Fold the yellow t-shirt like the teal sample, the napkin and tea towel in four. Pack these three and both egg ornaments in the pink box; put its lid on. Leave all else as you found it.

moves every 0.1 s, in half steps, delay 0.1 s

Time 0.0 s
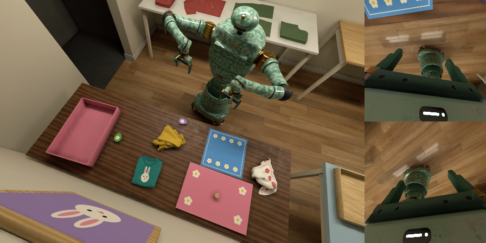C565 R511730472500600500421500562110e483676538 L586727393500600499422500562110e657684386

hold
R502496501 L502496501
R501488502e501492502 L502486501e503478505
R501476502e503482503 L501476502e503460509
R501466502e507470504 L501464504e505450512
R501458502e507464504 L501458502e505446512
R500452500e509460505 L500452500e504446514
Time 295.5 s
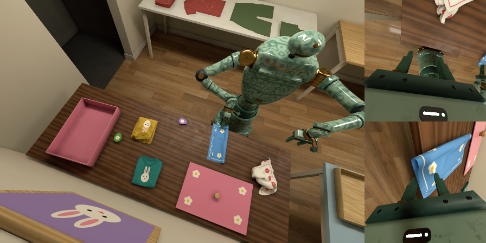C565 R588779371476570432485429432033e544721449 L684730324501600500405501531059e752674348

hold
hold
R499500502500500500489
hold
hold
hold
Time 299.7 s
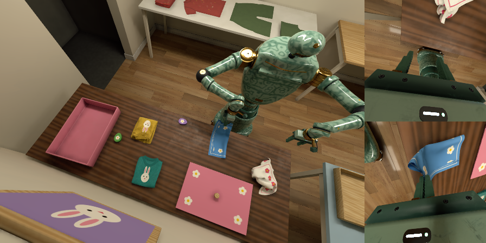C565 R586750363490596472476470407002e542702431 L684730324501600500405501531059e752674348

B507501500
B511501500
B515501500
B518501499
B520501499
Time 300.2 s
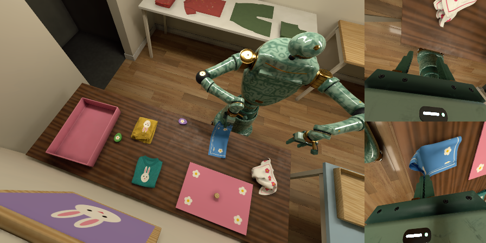C565 R585750359490595472477470407002e541702427 L683730321500600500405501531059e751674343

B521501499
B523502500
B524502500
B525502500
B525501499
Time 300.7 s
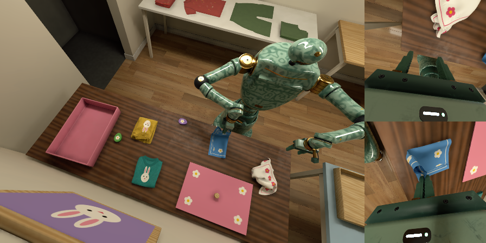C565 R582750347490595472476470407002e538702416 L680730309500600500405501532059e748674332

B523501499
B522501499
B520502500
B517502500
B514501500
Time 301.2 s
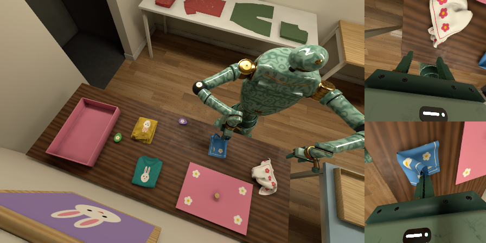C565 R578750337490595472476470408002e535702404 L676730298501600500405501532059e745674320

B510500500
B506500500
B503500500
hold
hold
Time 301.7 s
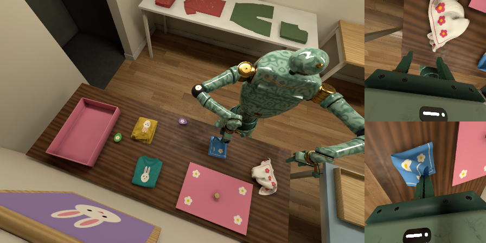C565 R577750331490596472476471407002e534702400 L675730292501600500405501532059e743674315

hold
hold
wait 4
R500508492512500495500
R499516483523500492500
R500520481528500490500
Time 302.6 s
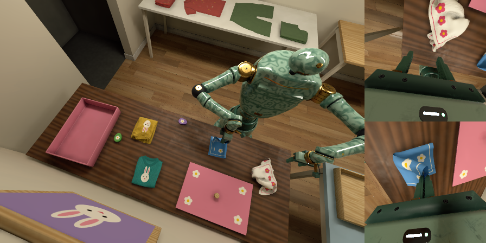C565 R577751330491596475476474407002e534702398 L675730292501600500405501532059e743674315

R501520482528500490500
R501518484528500490500
R500518485528500490500
R500520487528500490500
R500520487526500491500
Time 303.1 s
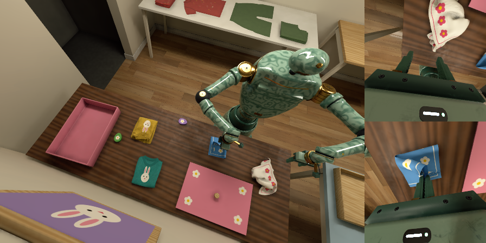C565 R577756326500600499475499403002e540703387 L675730292501600500405501532059e743674315

R500520487521500494500
R500520487518500495500
R498520487516500495500
R497520489516500495500
R499522489516500496500
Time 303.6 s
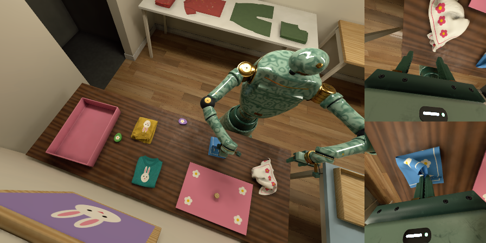C565 R577762322508597522476523406002e547704378 L675730292501600500405501532059e743674315

R501522490514500496500
R500520492514500494500
R500520494514500494500
R500520494514500496500
R499518496511500497500
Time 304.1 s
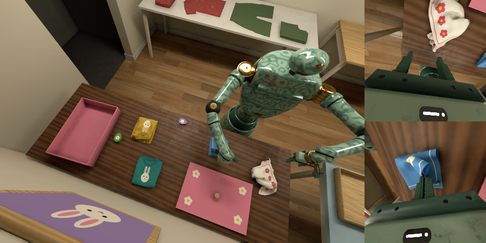C565 R576767319513593534477536410002e556706370 L675730292501600500405501532059e743674315

R499518496509500499500
R499518498507500498500
R501516498507500498500
R500516500507500498500
R502510501
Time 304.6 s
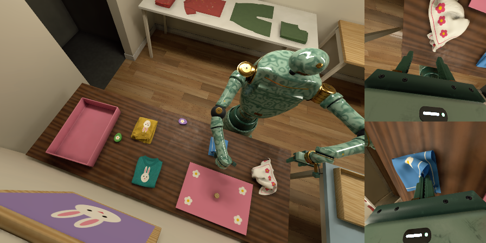C565 R576773318516589543478546414002e564709365 L675730292501600500405501532059e743674315

hold
hold
hold
R496496499498500501512
R494496498496500501520
